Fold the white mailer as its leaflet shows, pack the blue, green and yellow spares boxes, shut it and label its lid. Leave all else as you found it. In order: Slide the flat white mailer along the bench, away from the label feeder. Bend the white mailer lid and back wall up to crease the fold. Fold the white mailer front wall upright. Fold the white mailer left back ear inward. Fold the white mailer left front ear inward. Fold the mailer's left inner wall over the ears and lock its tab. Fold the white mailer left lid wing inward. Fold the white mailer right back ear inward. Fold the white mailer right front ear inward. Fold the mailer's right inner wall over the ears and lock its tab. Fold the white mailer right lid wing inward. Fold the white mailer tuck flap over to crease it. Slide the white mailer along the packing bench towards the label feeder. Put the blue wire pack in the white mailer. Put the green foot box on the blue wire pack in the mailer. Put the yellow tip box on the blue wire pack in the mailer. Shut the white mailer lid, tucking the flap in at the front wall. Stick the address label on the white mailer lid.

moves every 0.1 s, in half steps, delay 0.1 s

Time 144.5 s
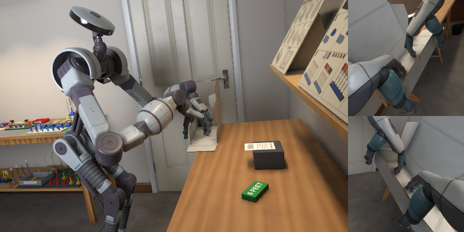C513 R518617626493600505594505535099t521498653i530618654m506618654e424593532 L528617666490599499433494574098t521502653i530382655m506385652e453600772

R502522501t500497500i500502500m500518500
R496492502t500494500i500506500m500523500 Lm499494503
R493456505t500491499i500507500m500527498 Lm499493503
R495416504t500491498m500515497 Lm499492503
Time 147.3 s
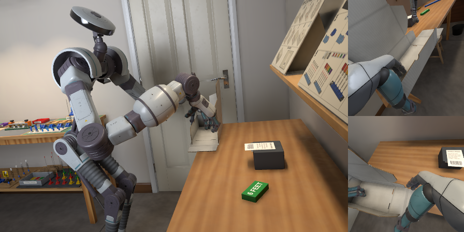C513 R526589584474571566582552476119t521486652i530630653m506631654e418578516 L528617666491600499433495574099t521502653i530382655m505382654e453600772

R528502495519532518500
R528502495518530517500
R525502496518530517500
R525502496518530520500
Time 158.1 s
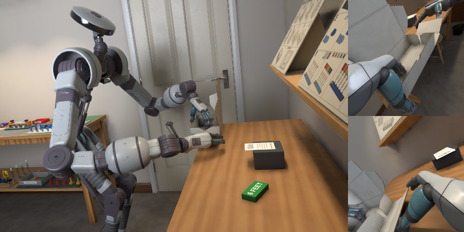C513 R529610577525537590596500473119t521485651i530630653m506630654e379594520 L528617666491600499433495574099t521502653i530382655m506382654e453600772

R524484542511502529500
R515486555509502524500t502502501
R513490565508502526500
R522490570506502529500
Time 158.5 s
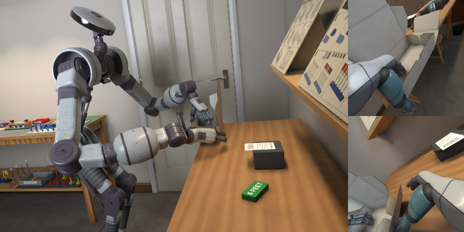C513 R532606586518534592594521474119t521486652i530630653m506630654e387591517 L528616666491600499433495574099t521502653i530382655m506382655e453600772

R524490567504504530500
R519486562499508525500
R511486557491512516500 Lm500489501
R505490556485516503500t502501500
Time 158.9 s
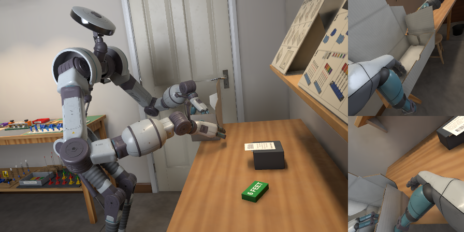C513 R535604600515536592588538471119t521487652i530630653m506630654e397591519 L528616666491600499433495574099t521502653i530382655m506382655e453600772

R499502541480516486500
R497516526480510475500t501499500
R495524513485504470500e464526518
R495528509488502472500e464522514
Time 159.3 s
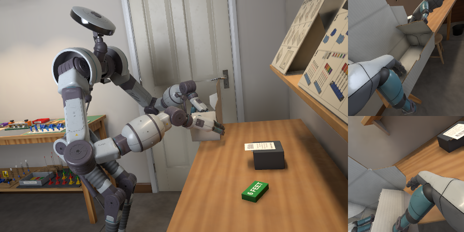C513 R535603606527545585588525460119t527487652i530630653m506630654e394596524 L528616666491600499433495574099t521502653i530382655m506382655e453600772

Rt493500499e473516510
R501516503495500493500t489500499
Rt487499498
Rt486499499 Lm499490501
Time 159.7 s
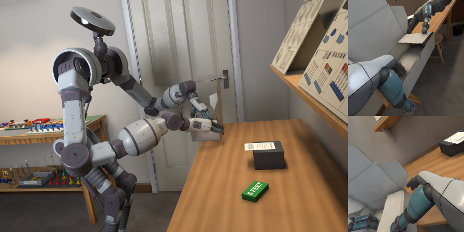C513 R534605607531545584590515458119t529487652i530630653m506630654e391598524 L528617666491600498433495574099t521502653i530382655m506382655e453600772

Rt486499498
Rt487501499
hold
Rt487502499
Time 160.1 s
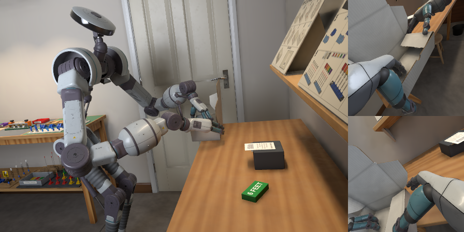C513 R535605607532545584590515458119t524487652i530630653m506630654e391598525 L528617666491600498433495574099t521502653i530382655m506382654e453600772

Rt490506501i499497501m500499500
R503512495498502496500t496510502i499492501m500496500
R504512493497504498500t497513501i500489501m500492500
R502512492496506500500t497516501i500488500m500490500 Lm499491501
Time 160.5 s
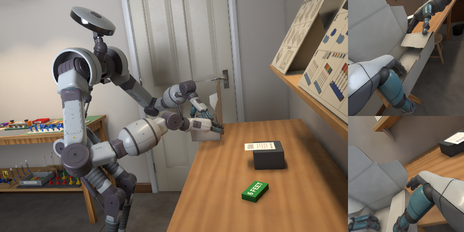C513 R534605607533545583589515457116t525489652i530623655m506627654e390599525 L528617666491600498433495574099t521502653i530382655m506381654e453600772

R504510493494506499500t496515501i500490500m500489500
R499508497493504500500t495515500i500490500m500489500
R497508498489504503500t494515500i500490500m500489500
R497508498488502505500t494516500i500489500m500489500
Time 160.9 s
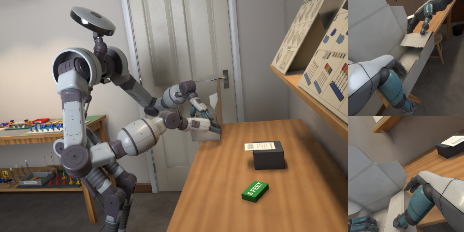C513 R533605607535548581587514454090t527501653i530609655m506613654e390600527 L528617666491600498433495574099t521502653i530382655m506381654e453600772

R497508501485500505500t494516500i500489500m500489500
R500506500483500506500i500489500m500489500
R499506502482500508500t493513500i500495500m500489500
R501506503481498510500t493513500i500495500m500495500 Lm500492501
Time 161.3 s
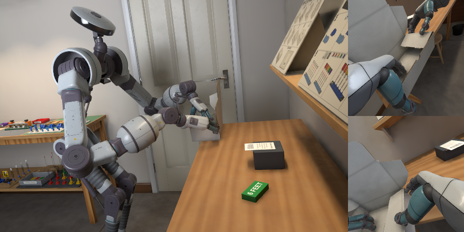C513 R532604607534557575586513451069t529509653i529600655m506599654e392600527 L528617666491600499433495574099t521502653i530382655m506382654e453600772

R501506503478496510500i500495500m500496500
R501506503477496512500
R500506504477498512500t492505500i501495500
R500506504476498514500t492505500i501495500 Lm499492502
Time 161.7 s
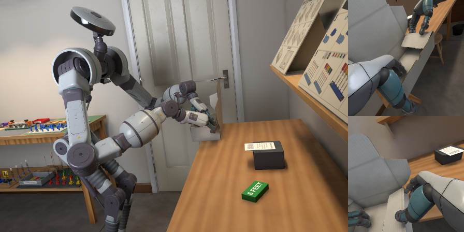C513 R531604607529568567585513449061t529514654i529599655m506594654e399598527 L528617666491600499433495574099t521502653i530382655m506382654e453600772

R499508506476498514500
R500508504476498514500t492505499
R499508506478498515500t492505499
R500508504479498513500t491505499e543484502
